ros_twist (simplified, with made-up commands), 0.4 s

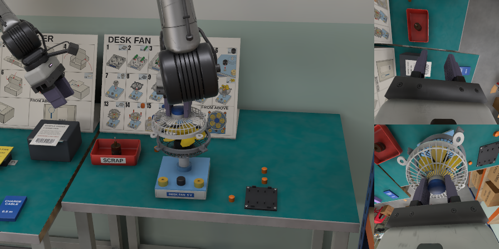R 163 -121 210, 0 -1 -100, 65 -76 0, 35. L -54 88 231, 35 -33 -88, -74 -68 -4, 40. Base. Camera -536 -1152 873, 50 71 -49, 81 -59 -3

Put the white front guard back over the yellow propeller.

right_twist: {linear: {x: 0.017, y: -0.011, z: -0.025}, angular: {x: 0.00, y: 0.00, z: 0.00}}
right_gripper: {position: 0.000}
left_twist: {linear: {x: 0.000, y: 0.000, z: 0.000}, angular: {x: 0.00, y: 0.00, z: 0.00}}
left_gripper: {position: 0.040}
cmd_vel: {linear: {x: 0.000, y: 0.000}, angular: {z: 0.000}}
